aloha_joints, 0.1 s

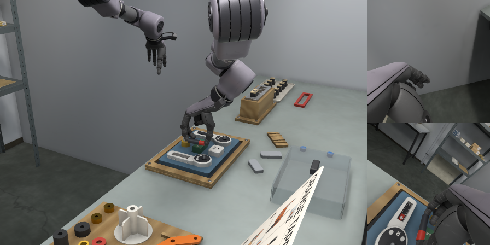R joints -50 9 115 48 -52 -82, 84 -208 78, 0 0 -100, 45 89 0, 39, tips 15 18 124, 23 77 126, 5 67 123, -12 42 56, -27 39 52. L joints 38 -17 32 151 37 -155, 622 -33 134, 0 0 -100, -100 0 0, 96, tips 15 12 123, 26 -105 124, 5 -106 125, -16 -106 122, -40 -102 103. Torso joints 737. Base. Camera -933 -231 569, 92 6 -40, 7 -100 1
[0.662, -0.300, 0.561, 2.627, 0.644, -2.712, 1.00, 0.015, 0.012, 0.123, 0.026, -0.105, 0.124, 0.005, -0.106, 0.125, -0.016, -0.106, 0.122, -0.040, -0.102, 0.103, -0.874, 0.157, 2.013, 0.829, -0.908, -1.423, 0.40, 0.015, 0.018, 0.124, 0.023, 0.077, 0.126, 0.005, 0.067, 0.123, -0.012, 0.042, 0.056, -0.027, 0.039, 0.052, 0.737, 0.000, 0.000, 0.000]

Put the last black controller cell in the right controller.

[0.665, -0.301, 0.556, 2.624, 0.641, -2.708, 1.00, 0.015, 0.012, 0.123, 0.026, -0.105, 0.124, 0.005, -0.106, 0.125, -0.016, -0.106, 0.122, -0.040, -0.102, 0.103, -0.902, 0.007, 1.970, 0.762, -0.856, -1.481, 0.25, 0.017, 0.032, 0.122, 0.022, 0.064, 0.124, 0.005, 0.067, 0.123, -0.012, 0.043, 0.055, -0.027, 0.040, 0.051, 0.737, 0.000, 0.000, 0.000]
